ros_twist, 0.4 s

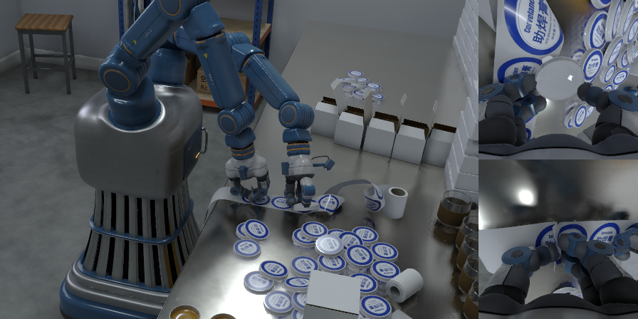R 435 -315 15, 25 1 -97, 97 3 25, 0, tips 0 -10 108, 15 8 111, -15 8 111. L 567 -340 36, 24 -52 -82, 33 -75 57, 44, tips 0 36 108, 17 -35 110, -17 -27 108. Camera 639 -1519 803, -17 85 -49, 97 23 6

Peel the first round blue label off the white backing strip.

right_twist: {linear: {x: -0.006, y: 0.000, z: -0.005}, angular: {x: 0.00, y: 0.00, z: 0.00}}
right_gripper: {position: 0.002}
right_thumb: {thumb_x: 0.000, thumb_y: -0.010, thumb_z: 0.004}
right_index: {index_x: -0.001, index_y: 0.011, index_z: 0.000}
right_middle: {middle_x: 0.001, middle_y: 0.010, middle_z: 0.000}
left_twist: {linear: {x: 0.000, y: 0.000, z: 0.000}, angular: {x: 0.00, y: 0.00, z: 0.00}}
left_gripper: {position: 0.030}
left_thumb: {thumb_x: 0.000, thumb_y: 0.000, thumb_z: 0.000}
left_index: {index_x: 0.000, index_y: 0.000, index_z: 0.000}
left_middle: {middle_x: 0.000, middle_y: 0.000, middle_z: 0.000}
